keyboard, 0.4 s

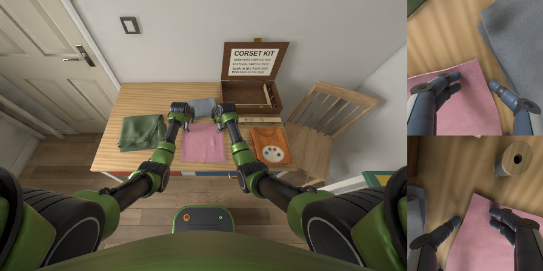R 87 829 546, 2 100 -4, 41 -5 -91, 50, tips 0 -34 146, 12 33 147, -12 33 147. L -92 829 549, -2 100 -4, 41 5 91, 50, tips 0 34 146, 12 -33 147, -12 -33 147. Base. Head 0 60. Camera 1647, 0 87 50, 100 0 0

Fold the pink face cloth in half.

R> d1 r1 s4 x11 thumb 0 6 0 index 0 -8 0 middle 0 -7 0 L> a1 s3 x11 thumb 0 -6 -1 index 0 7 0 middle 0 7 0
